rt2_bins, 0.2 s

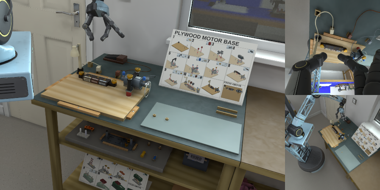R 476 568 198, -10 -41 -91, 91 -41 9, 32, tips 0 -29 176, 30 125 157, 0 26 178, -30 125 157. Base. Camera 206 -774 615, 33 81 -48, 94 -33 8

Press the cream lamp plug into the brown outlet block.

0 130 128 126 129 127 116 202 128 128 128 128 128 128 128 128 128 128 128 128 128 128 128
